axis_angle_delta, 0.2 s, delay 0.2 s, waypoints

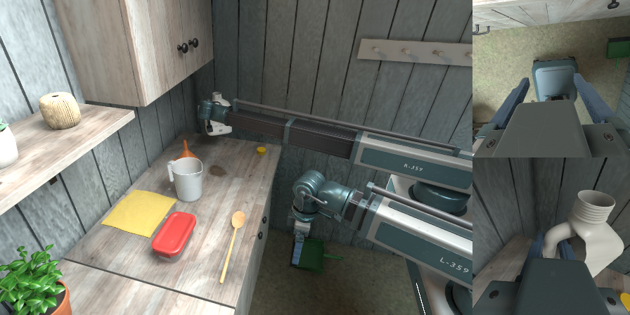R 920 -557 1096, 32 -87 -38, -94 -34 0, 25. L 428 14 950, 1 0 -100, 0 -100 0, 80. Camera 458 583 1632, 23 -80 -55, -96 -27 0

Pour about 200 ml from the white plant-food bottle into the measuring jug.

right position: -3.0 1.7 -0.3; rotation: 0.38 -0.54 0.75 5.7; gripper: 0.0
left position: 0.0 0.0 0.0; rotation: 0.07 1.00 -0.01 0.4
